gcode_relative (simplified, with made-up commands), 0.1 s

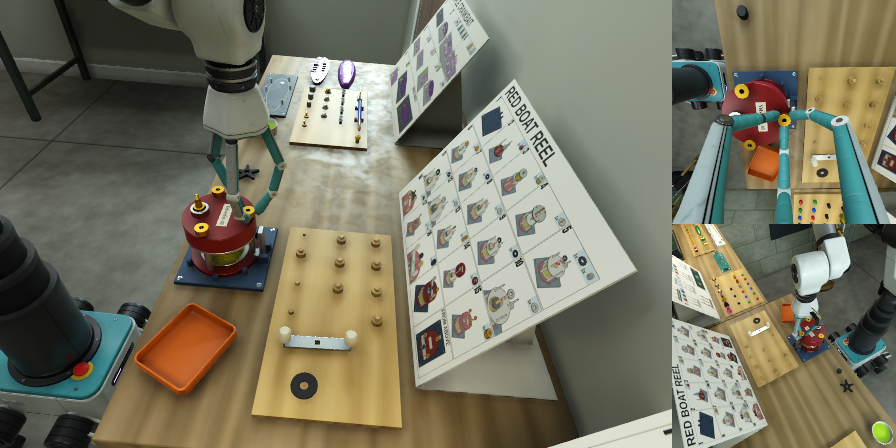R 513 -4 111, 0 0 -100, 87 -49 0, 15, tips 0 -13 200, 12 8 200, -11 7 199. Base. Camera 662 -470 530, -2 73 -68, 99 8 6

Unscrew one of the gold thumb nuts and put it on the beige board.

G91 G1 X0.0 Y0.0 Z0.0 A0.1 B0.0 C12.8 S0.5
M100 (index) -1.0 -0.9 -0.5
M100 (middle) 1.0 -0.4 -0.5
